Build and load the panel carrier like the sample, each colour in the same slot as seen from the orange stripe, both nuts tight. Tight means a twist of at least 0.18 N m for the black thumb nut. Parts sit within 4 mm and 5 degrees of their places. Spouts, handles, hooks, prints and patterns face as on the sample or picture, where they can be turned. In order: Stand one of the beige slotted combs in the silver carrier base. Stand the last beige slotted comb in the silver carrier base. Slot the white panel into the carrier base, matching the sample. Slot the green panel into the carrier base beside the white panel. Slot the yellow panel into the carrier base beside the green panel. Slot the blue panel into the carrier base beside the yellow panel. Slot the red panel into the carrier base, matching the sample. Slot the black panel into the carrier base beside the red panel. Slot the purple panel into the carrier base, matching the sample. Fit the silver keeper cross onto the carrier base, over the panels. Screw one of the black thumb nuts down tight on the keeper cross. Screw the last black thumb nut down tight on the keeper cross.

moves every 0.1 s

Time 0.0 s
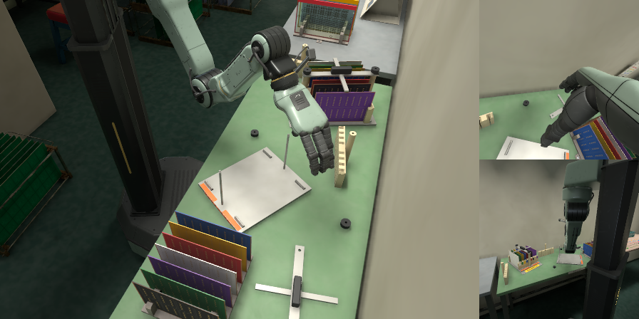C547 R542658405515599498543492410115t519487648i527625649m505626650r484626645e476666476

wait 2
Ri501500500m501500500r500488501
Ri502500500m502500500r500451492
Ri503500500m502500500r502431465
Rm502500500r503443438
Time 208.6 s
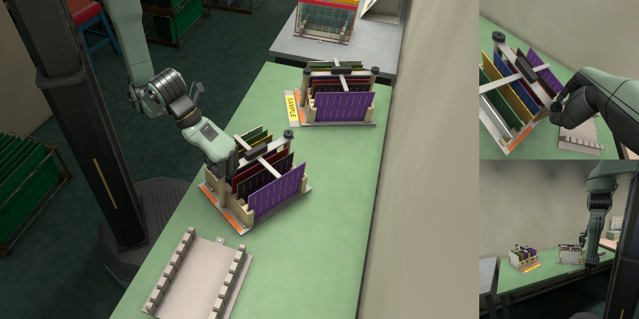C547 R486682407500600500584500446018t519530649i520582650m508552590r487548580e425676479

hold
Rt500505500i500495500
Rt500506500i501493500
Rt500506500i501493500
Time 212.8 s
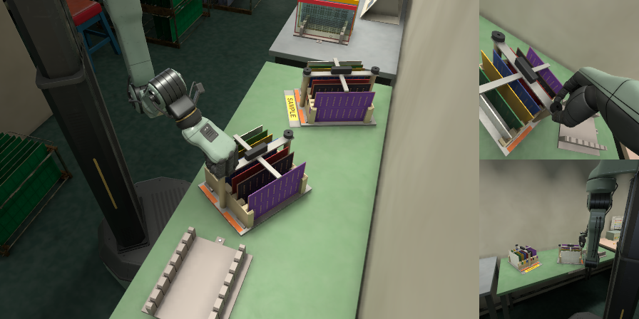C547 R486682407500600500584500446011t515534649i524574650m508554584r487551575e425676480

hold
Rt505500500i498502500
Rt503497500i499504500
Rt501497499i499504499
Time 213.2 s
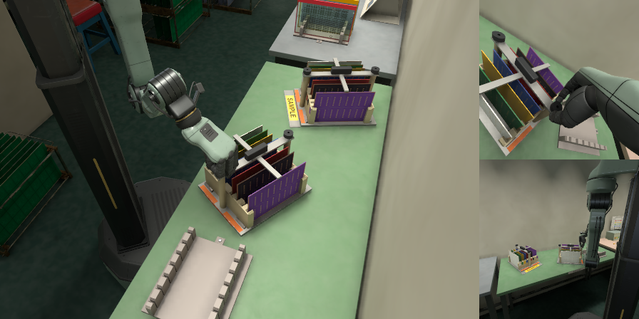C547 R486682407500600500584500446015t521532649i521578651m508554584r487551575e425676480

Rt495498499i504502499
Rt487502500i511499500
Rt483507500i516494500
Rt486509500i514491500
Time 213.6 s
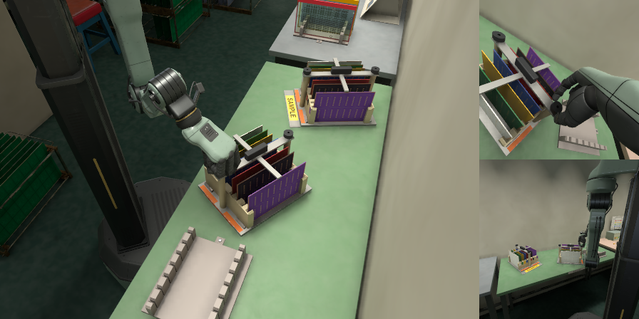C547 R486682407500600500584500446011t505535649i535575650m508554584r487551575e425676480

Rt495510500i505490500
Rt505512499i496488498
Rt512515498i491485495
Rt515510499i493489496
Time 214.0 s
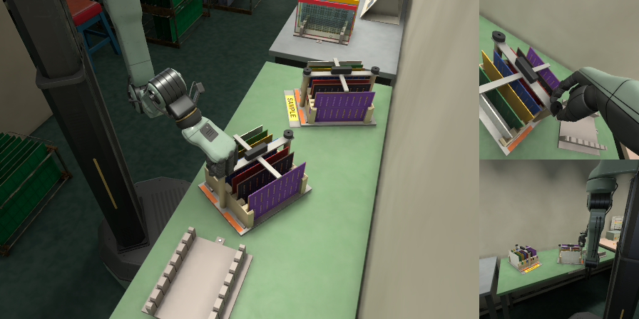C547 R486682407500600500584500446000t503542649i536568650m508554584r487551575e425676480

hold
Rt515510499i494489496
Rt515511498i493489495
Rt515512496i492488494
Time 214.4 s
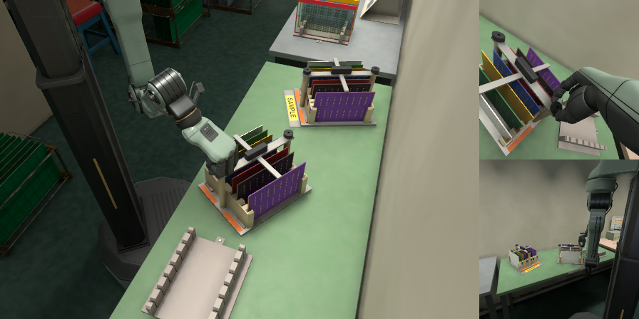C547 R486682407500600500584500446005t507538649i532571651m508554584r487551575e425676480

Rt516513496i493487494
Rt516515495i494486494
Ri495485494
Rt511519495i497484495
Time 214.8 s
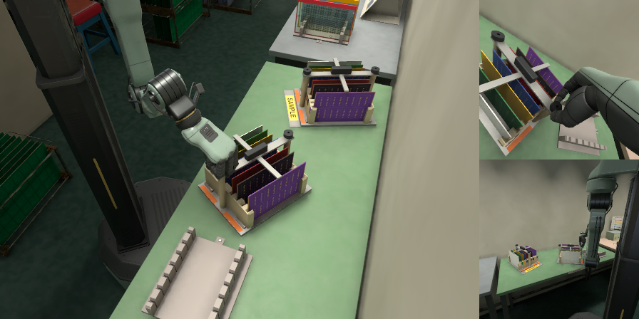C547 R486682406500600500584500446011t519534649i523575650m508554584r487551575e425676480

Rt503501499i497500500
Rt501498499i499503500
Rt500496499i499504499
Rt497497500i502503500
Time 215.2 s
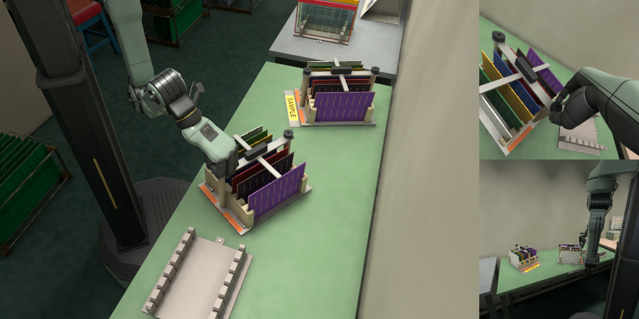C547 R486682407500600500584500446016t521531649i521578650m508554584r487551575e425676480

Rt490500500i508500500
R500500500t484505500i515495500
Rt484509500i515491500
Rt491510500i509491500
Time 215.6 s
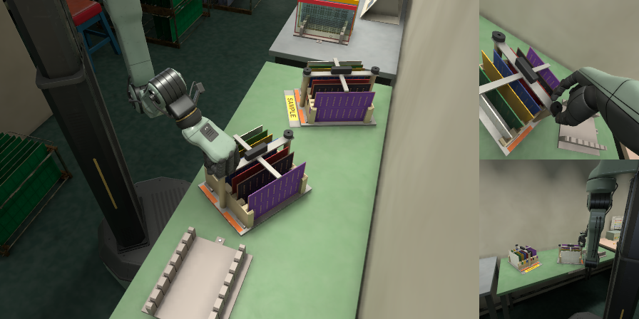C547 R486682407500600500584500446008t503536649i538573651m508554584r487551575e425676480

Rt501512499i499490498
Rt510514499i493486496
Rt513515498i492486495
Rt514509500i494490497
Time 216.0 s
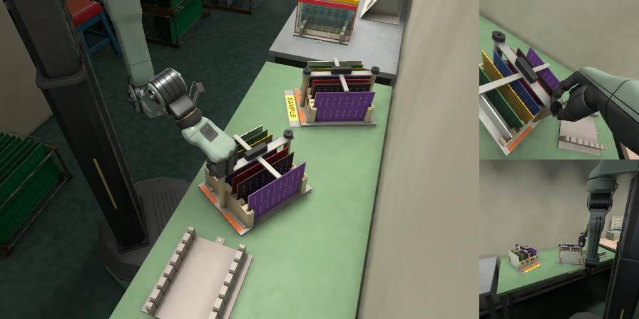C547 R486682407500600500584500446000t504542649i535567650m508554584r487551575e425676480

Rt515509499i494490496
Rt515510498i494490495
Rt515511497i493489495
Rt515513496i493488494
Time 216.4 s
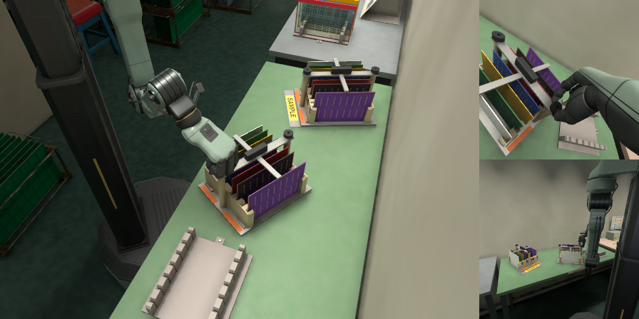C547 R486682407500600500584500446006t510537650i531571651m508554584r487551575e425676480

Rt515514495i493487494
Rt514516495i494486495
Ri496485495
Rt510518495
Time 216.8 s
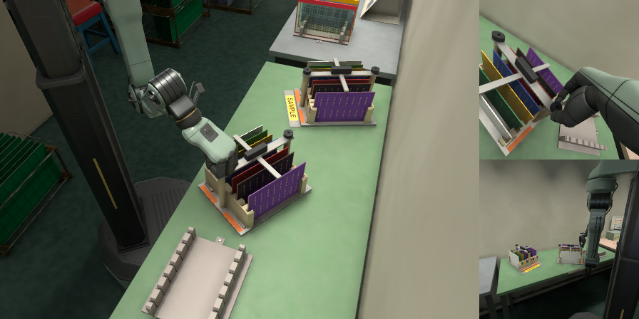C547 R486682407500600500584500446011t518534650i522575650m508554584r487551575e425676480

Rt503499499i498502500
Rt502496499i499505500
Rt501497500
Rt494499500i506502500
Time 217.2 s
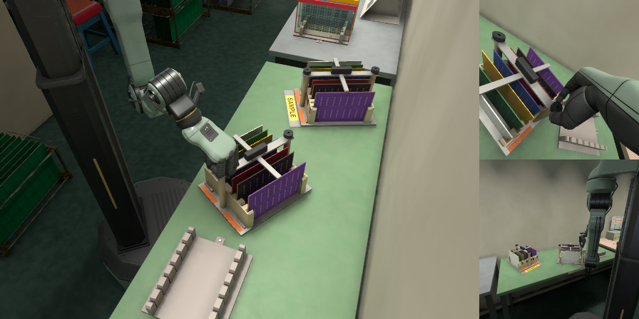C547 R486682407500600500584500446017t520531649i521579650m508554584r487551575e425676480

Rt486503500i512497500
Rt483508500i516493500
Rt488509500i512491500
Rt497510500i503491499
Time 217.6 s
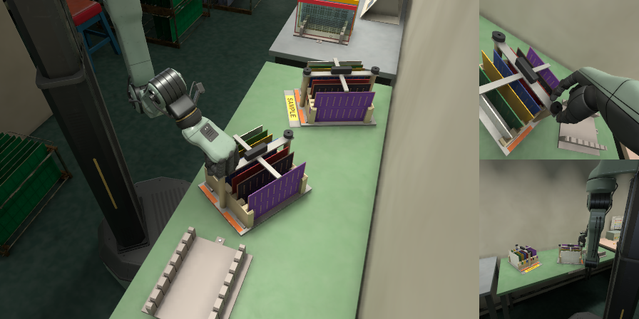C547 R486682407500600500584500446005t502538649i539571651m508554584r487551575e425676480

Rt507513499i495487497
Rt512515498i492485495
Rt514510499i493489496
Rt514509499
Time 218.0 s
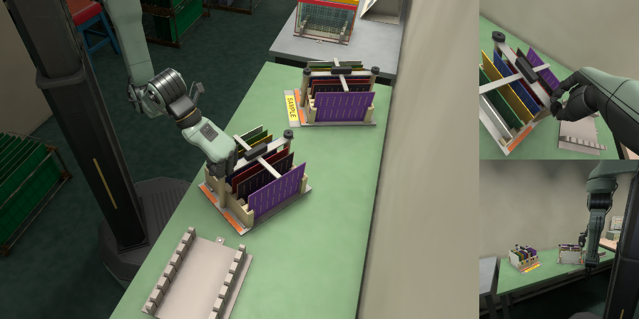C547 R486682407500600500584500446001t505541649i535568650m508554584r487551575e425676480

Rt515510498i494489495
Ri494489495
Rt516512496i493488494
Rt516513496i492488495
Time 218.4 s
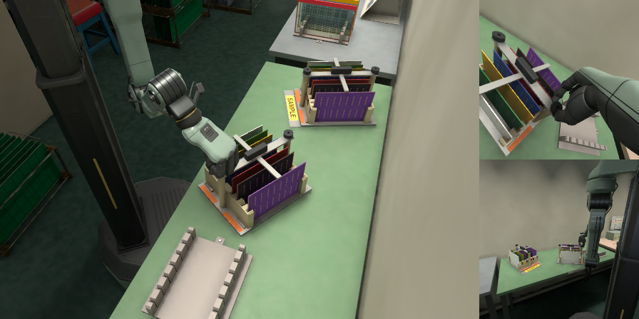C547 R486682407500600500584500446007t509537649i530572650m508554584r487551575e425676480

Rt516515495i493487494
Rt515517495i495485494
Ri498485495
Rt507500500i497501500
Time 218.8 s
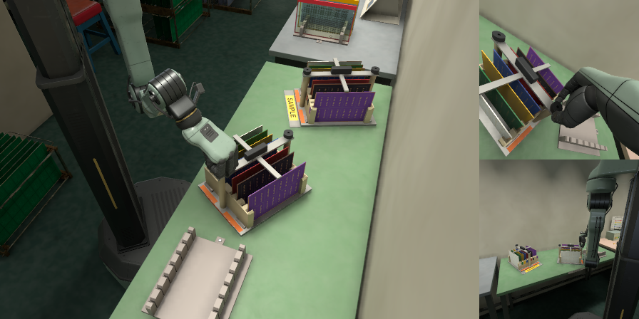C547 R486682407500600500584500446012t515534649i521575650m508554584r487551575e425676480

Rt506498500i499504500
Rt505497500i499505500
Rt498498500i503503500
Rt489501500i510499500
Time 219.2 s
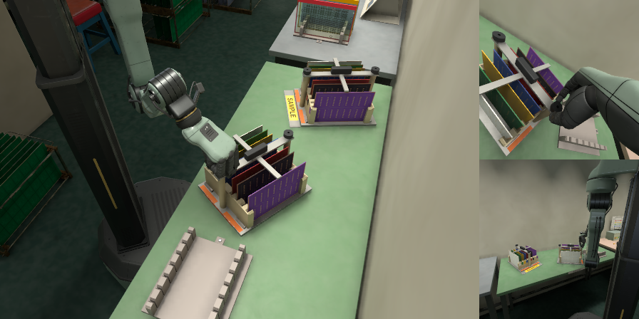C547 R486682407500600500584500446017t518531649i523580650m508554584r487551575e425676480

Rt483506500i515494500
Rt484509500i514491500
Rt493510499i507491499
Rt504512499i498489498
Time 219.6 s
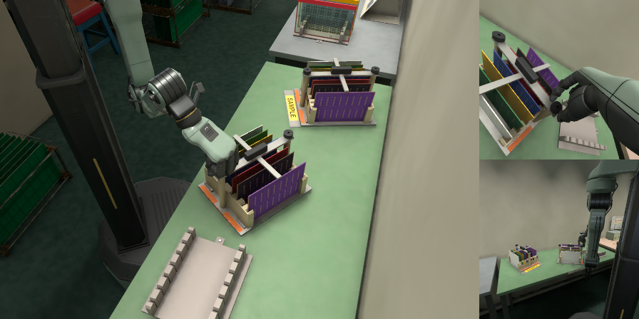C547 R486682407500600500584500446002t502541649i538569650m508554584r487551575e425676480

Rt512514498i493486496
Rt513514498i492486495
Rt514509499i493489496
Rt514509499
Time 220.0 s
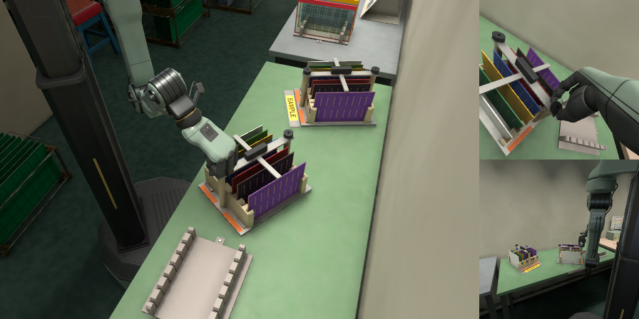C547 R486682407500600500584500446001t504541649i534568650m508554584r487551575e425676480

Rt515510498i493489495
Rt516511498i493489495
Rt518512497i493489495
Rt519513496i494488495
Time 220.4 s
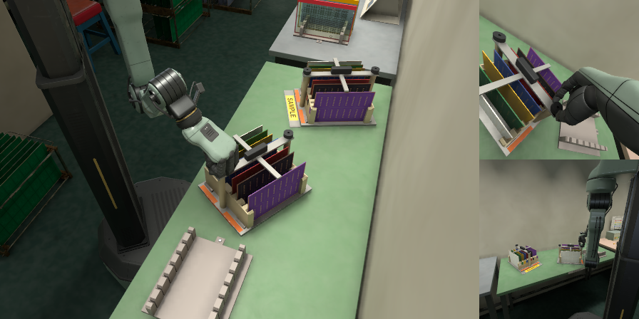C547 R486682407500600500585500447006t506538648i528572650m508554584r487551575e425676480

Ri495487495
Rt518516496i496486495
hold
Rt511497500i497504500
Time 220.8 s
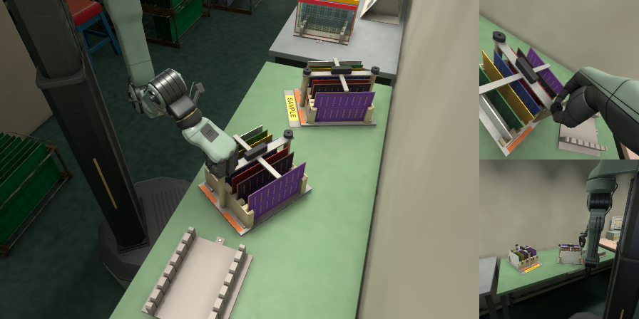C547 R486682407500600500585500447010t512535649i522574651m508554584r487551575e425676480

Rt510495500i498506500
Rt505496500i500505500
Rt494499500i507502500
Rt485504500i513497500
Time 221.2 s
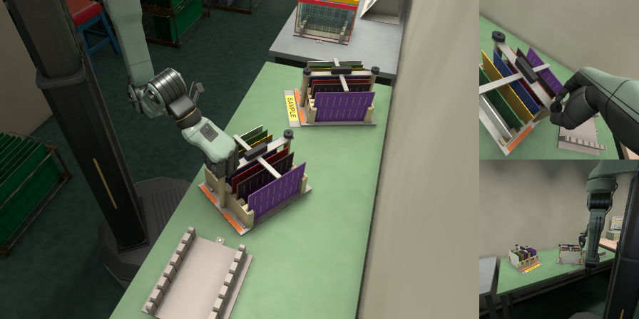C547 R486682407500600500584500446017t515531649i526579651m508554584r487551575e425676480

Rt483508500i515492500
Rt489510500i510491500
Rt499511499i501490498
Rt509514499i494487496
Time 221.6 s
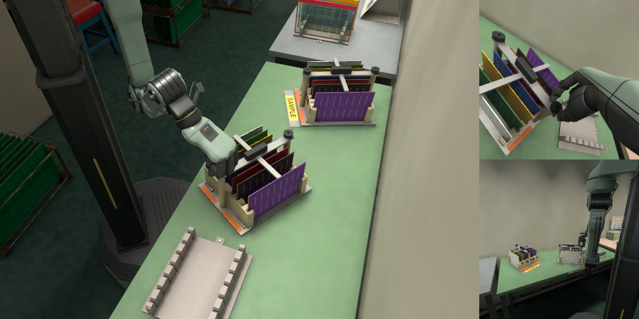C547 R486682407500600500584500446000t502542649i537568650m508554584r487551575e425676480

Rt513515498i492485495
Rt514509500i494489497
Rt514509499
Rt515509498i493489495
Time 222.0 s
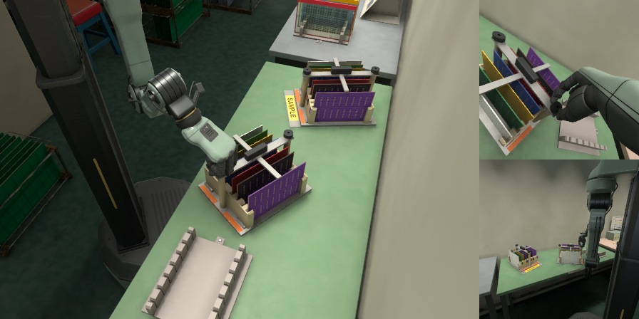C547 R486682407500600500584500446000t504541649i535568651m508554584r487551575e425676480

Rt516510498
Rt518511497i493489494
Rt519512497i493489495
Rt520513496i493488495
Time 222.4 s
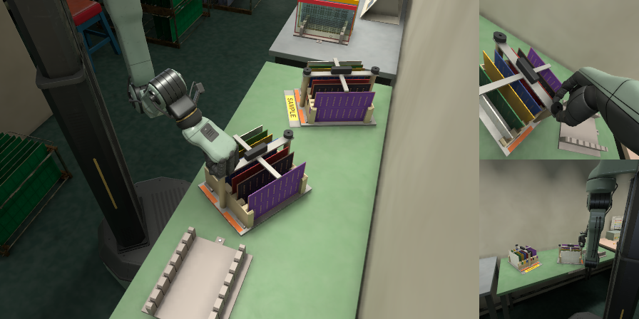C547 R486682407500600500585500447005t506538648i528571650m508554584r487551575e425676480

Ri494487495
Rt519516496
Rt515514497i499488496
Rt514505500i499497499
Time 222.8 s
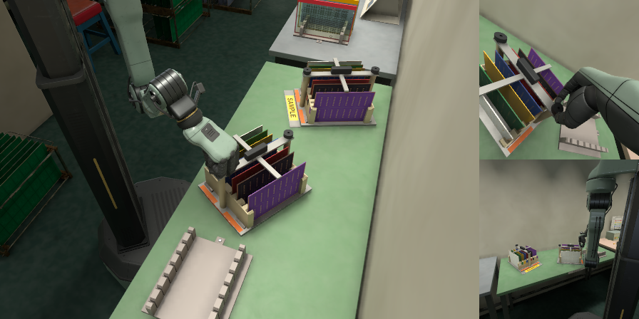C547 R487682407500600500585500447009t507535648i523573650m508554584r487551575e425676480

Rt514496501i498506500
Rt514495501i498507500
Rt508497500
hold
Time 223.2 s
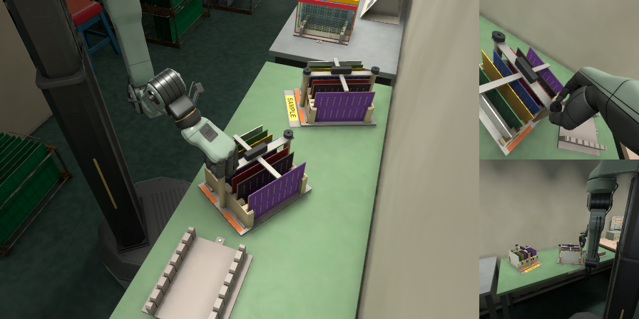C547 R486682407500600500584500446017t520530649i521579650m508554584r487551575e425676480

Rt499499500
Rt499500500
Rm500500501r500499501
Rt500501500i500501500m500499505r500498504
Rt500501500i499501500r500498505
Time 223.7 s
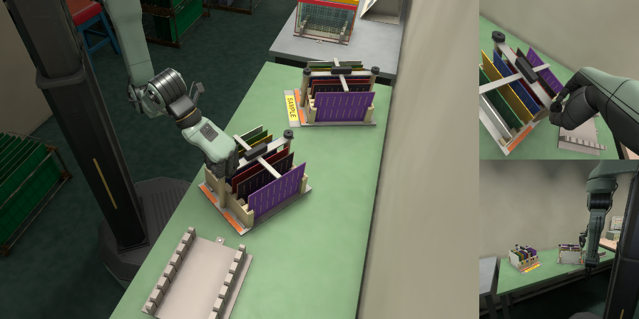C547 R486682407500600500584500446017t520530649i521580650m508553586r487550576e425676480

Rt500499500i499503500
R500498500t500496500i499505500
R500495500
R500489500
